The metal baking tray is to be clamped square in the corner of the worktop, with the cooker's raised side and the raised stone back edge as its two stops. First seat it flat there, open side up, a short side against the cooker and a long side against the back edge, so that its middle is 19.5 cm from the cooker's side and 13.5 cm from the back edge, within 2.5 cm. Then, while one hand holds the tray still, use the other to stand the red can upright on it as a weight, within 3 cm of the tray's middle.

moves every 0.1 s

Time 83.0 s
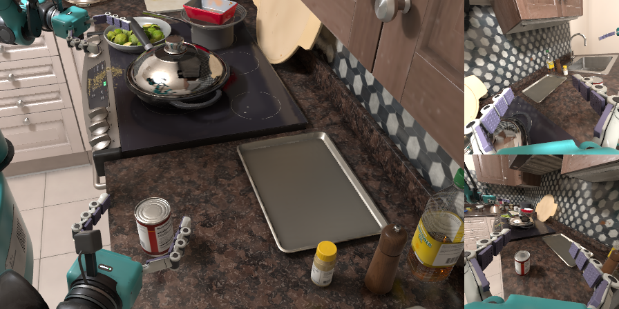C540 R469632373524507597596513475116e408551343 L429631515588507454454504411116e362551487

R499499500 L499499499
L501500499501500501500
L505503497503501502491
L513507494507502504500
L522513490511503506483
L530518486515505508500
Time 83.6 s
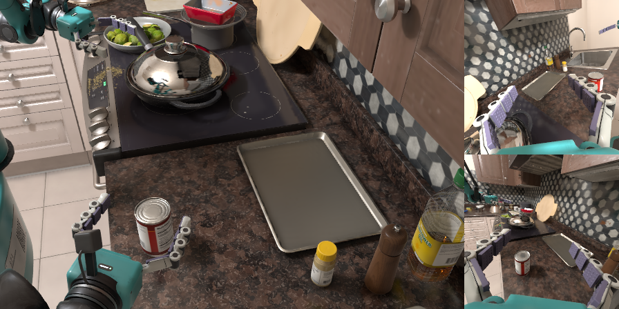C540 R469632374524507597596513475116e408551343 L433633513587513453452508413099e363551485

L535522483518505510491
L538524482519506511500
L539525482520506511492
L539525483520506511500
L539525483521505511491
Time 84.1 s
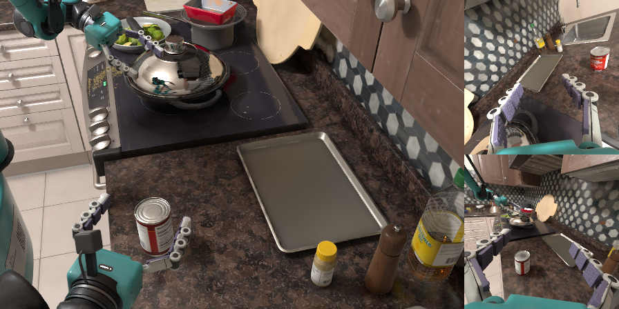C540 R469632373524507597596513475116e408551343 L450644506579539452442522422082e369548477

L539525483521505511500
L540525483520505511492
R499498499 L540525483520506511500
L540525483520506511491
L539524483521506511500
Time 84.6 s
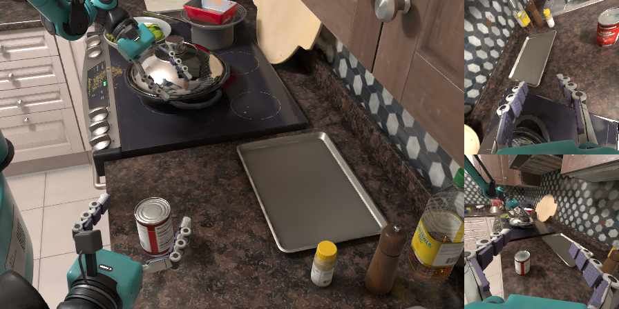C540 R469632373524507597596513475116e408551343 L467655499567564461431533436058e374548471

L539524483521505511492
L540524483521505511500
L540524484520505511491
L540524484520506511500
L540524484520506511492
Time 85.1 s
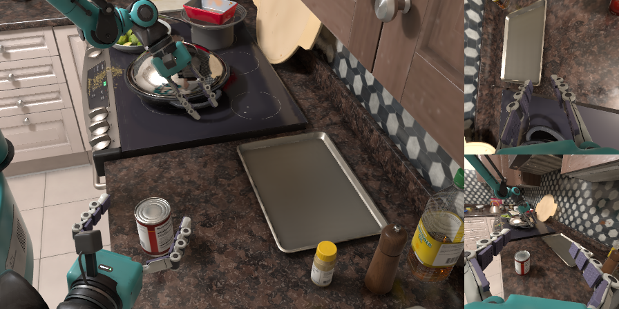C540 R469632373524507597596513475116e407551343 L484667492552583478420537453041e384550468

L540524484520506511500
L540523484520506511493
L538522484519505510500
L535521485518505509500
L528517488515504507500
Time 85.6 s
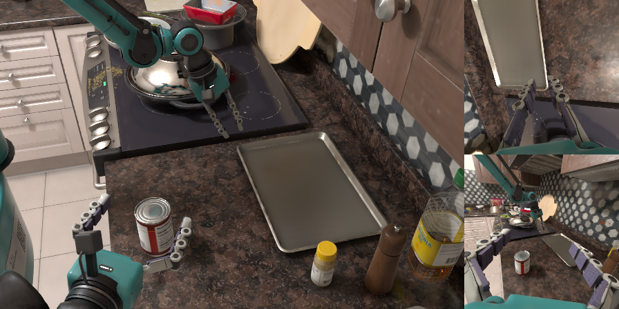C540 R469632373524507597596513475116e407551344 L501677485536593500411535470026e400557464

L520512492511503506500
L511506496
L504502498503501502497
hold
hold
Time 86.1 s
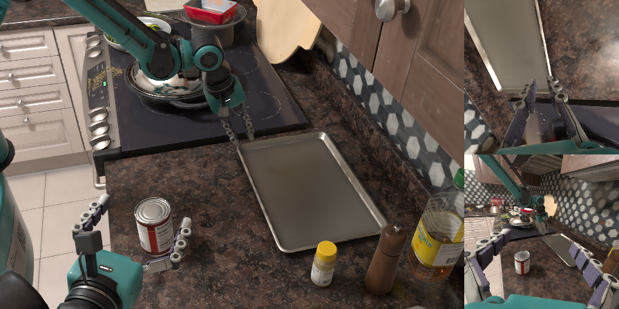C540 R469632373524507597596513475116e407551344 L507681482531595509408532477023e407561461

L499498501
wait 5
L498498501
L498497501
hold
hold
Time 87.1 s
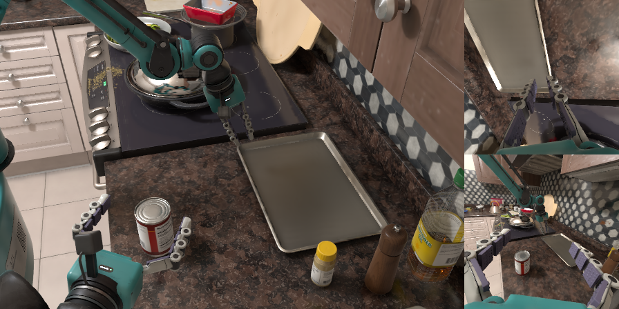C540 R469632373524507597596513475116e407551343 L507680483531595508408532477023e406561461

hold
R498499500 L498499501
R498503501e502506499 L498503501e501506501
R498511501e502514499 L498511501e501514501
R499521501e502523499 L499521500e502523501
R499529500e506529496 L499529500e504529501
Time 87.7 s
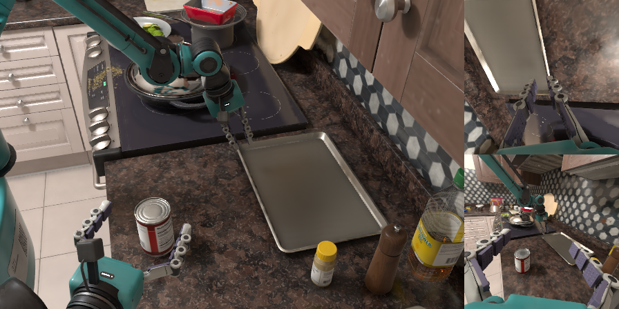C540 R469637373524507597596513475116e408555343 L507685483531595508408532477023e406564461

R499532500e508531495 L500532500e505531501
R499529500e505529497 L499529500e504529501
R498525501e502526499 L499525500e502527501
R498521501e499524501 L498521501e500525501
R498516501e494522505 L498516501e497523500
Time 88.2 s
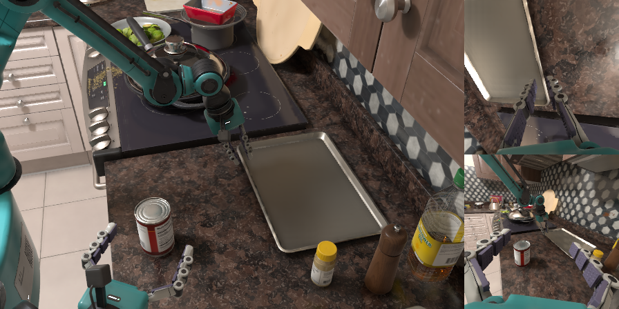C540 R469649373524507597596513475116e409567342 L507698483531595508408532477023e407576461

L499509501
hold
hold
hold
hold
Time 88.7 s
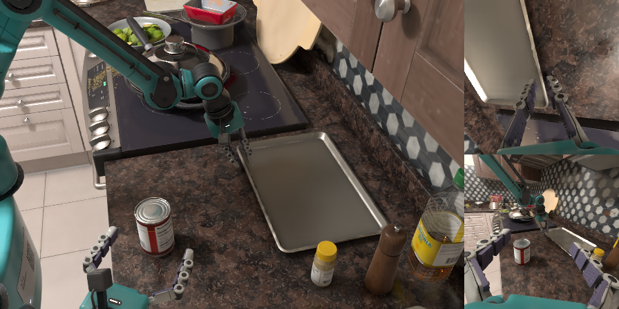C540 R469651373524507597596513475116e407570344 L507699483531595508408532477023e406579461

hold
L499501500
L500504501
L502509501
L504512501
L504512501
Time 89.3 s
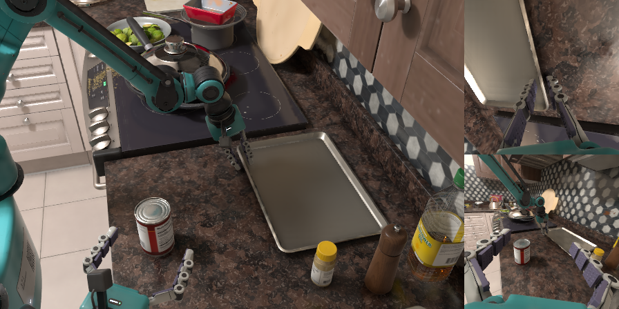C540 R469651373524507597596513475116e408570343 L508702483531595508408532477023e409581462

L503509500
hold
hold
L501503501500500499477
hold
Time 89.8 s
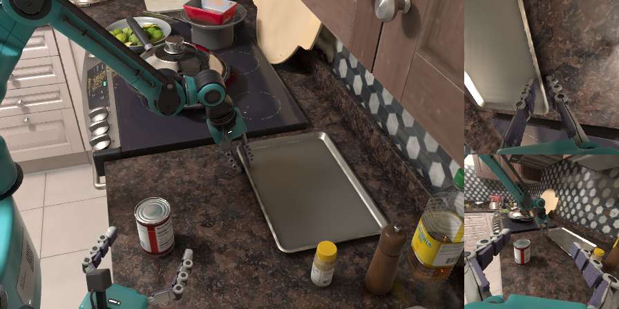C540 R468651373524507597596513475116e408570343 L508704483531595508408532477023e410582462

hold
hold
hold
hold
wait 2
R498500504498501500500 L502500506
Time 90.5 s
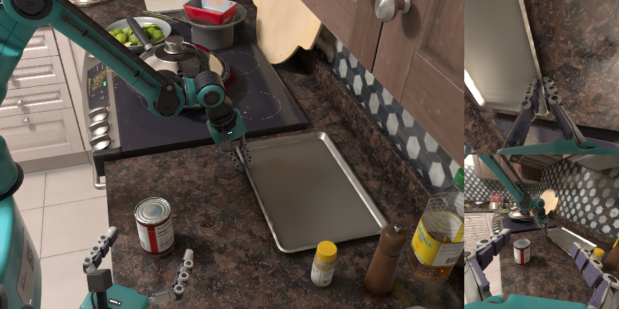C540 R469651373524507597596513475116e408570343 L509704483532594509409533476008e410582462

R497503509495501501500 L505499513
R495506517490502503500 L511498526499499501500
R494509525486504504500 L516496538
R491512531482505506500 L526496540
R490515535479506506500 L534496535500497500500
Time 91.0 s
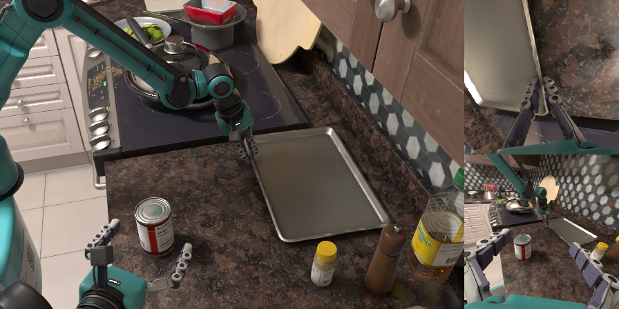C540 R467654380527522594594514470116e399566352 L514704493531595507408532477009e413586467

R489516535478506507500 L535498524
R490517535478507506500 L530499516
R490516534478507506500 L522500511
R489516535477507506500 L516499508
R489516535477506506500 L510499505
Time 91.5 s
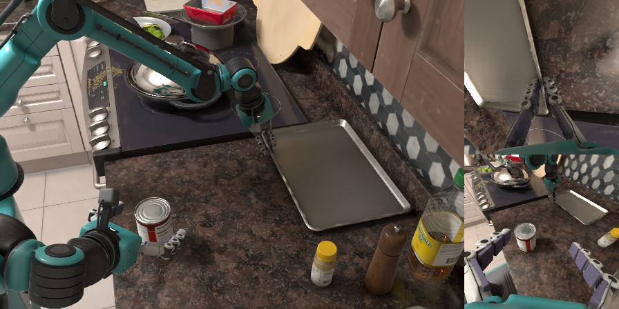C540 R464662395530553579590512458116e373562366 L527704499531595508408532476008e420593470

R489516535477506506500
R490515535478506506500
R491515535478507506500
R491514533480506506500 L501499502
R492512530482506505500
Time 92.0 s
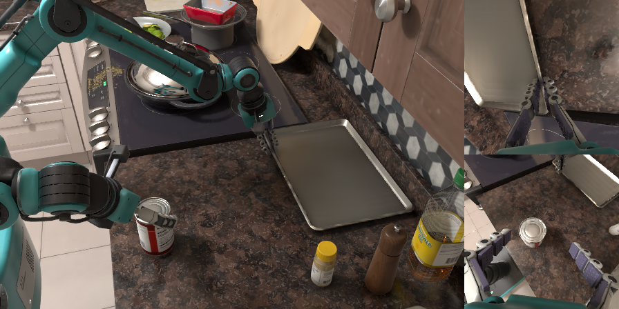C540 R460669410530579554585504447116e355565361 L527704500531595508408532476008e421594470

R494508523486504504500
R496504517490503502500
hold
R498500504
hold
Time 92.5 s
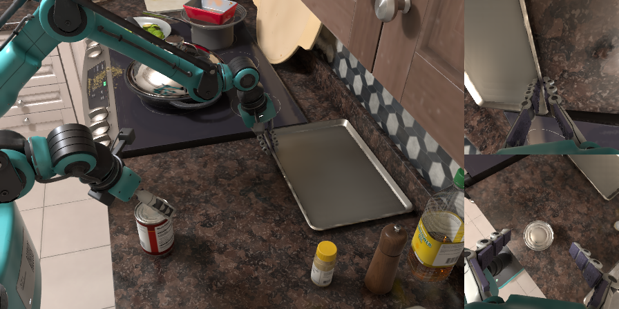C540 R458672417529586541582500443116e358565357 L527704500531595508408532476008e421594470

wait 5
R499498501
hold
hold
R499499500
hold
hold
R497504503
R496511505500500500493 L501499503
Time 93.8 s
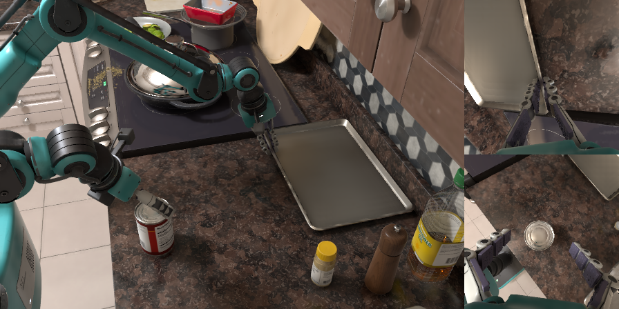C540 R458672417529586542582500443116e358565357 L527704500531595508409532476008e421594470

R497524508
R499535509500500500488 L501499504
R502541509
R503540508 L501499505
R502532506499500501500
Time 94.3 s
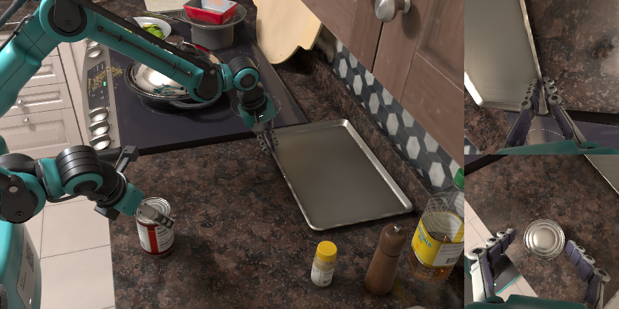C540 R458686420529586542582500443104e377562365 L527704500531595508408532476008e421594470

R501522504
R500512503
hold
hold
R499499500500500500460
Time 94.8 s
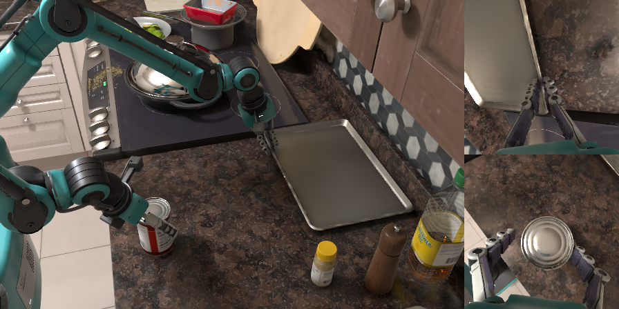C540 R458693421528587541582500443104e387563369 L527704500531595508408532476008e421594470

hold
hold
hold
R499499502
hold
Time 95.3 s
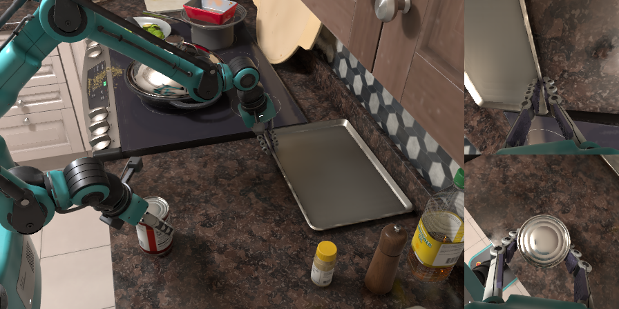C540 R458693421528587541582500443074e387563369 L527704500531595508408532476008e421594470

hold
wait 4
R501499502
hold
hold
hold
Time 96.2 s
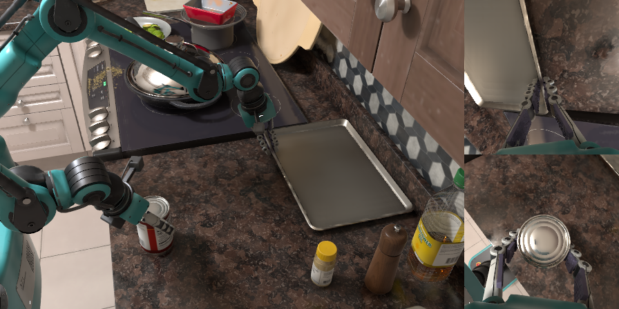C540 R458693421528587541582500443074e387563370 L527704500531595508408532476008e421594470

hold
R500492501
R502484502
R511473506
R524467511500501500500
R541469517500502500500
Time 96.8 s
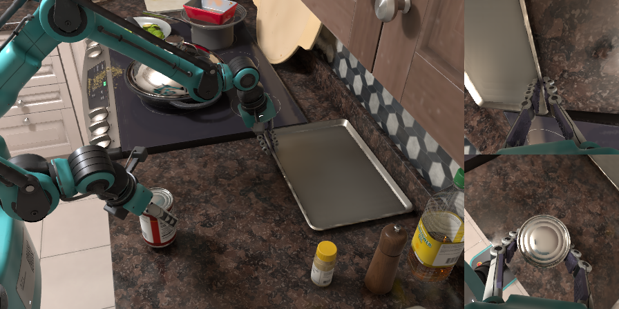C540 R462686423528587541582500443074e381562366 L527704500531595508408532476008e421594470

R554476521
R562485523501502499500
R565491524501503499500
R565495523
R565496523500503499500
